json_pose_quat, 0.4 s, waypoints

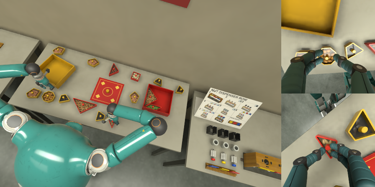R 334 -161 47, -1 0 -100, 43 90 -1, 11, tips 0 -15 145, 12 13 147, -12 13 146. L 348 347 106, 1 0 -100, 0 -100 0, 26, tips 0 22 146, 12 -21 146, -12 -20 146. Base. Camera 42 -315 1208, 44 4 -89, 37 -92 14
{"right": {"position": [0.334, -0.161, 0.047], "rotation": [0.004, -0.222, -0.975, 0.003], "gripper": 0.011, "thumb": [0.000, -0.015, 0.145], "index": [0.012, 0.013, 0.147], "middle": [-0.012, 0.013, 0.146]}, "left": {"position": [0.348, 0.347, 0.106], "rotation": [0.001, -1.000, 0.000, -0.005], "gripper": 0.026, "thumb": [0.000, 0.022, 0.146], "index": [0.012, -0.021, 0.146], "middle": [-0.012, -0.020, 0.146]}, "base": [0.000, 0.000, 0.000]}

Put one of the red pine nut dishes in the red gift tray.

{"right": {"position": [0.333, -0.161, 0.045], "rotation": [0.003, -0.222, -0.975, 0.004], "gripper": 0.000, "thumb": [0.000, 0.005, 0.135], "index": [0.012, -0.004, 0.139], "middle": [-0.012, -0.002, 0.139]}, "left": {"position": [0.348, 0.348, 0.105], "thumb": [0.000, 0.023, 0.145], "middle": [-0.012, -0.021, 0.146]}}
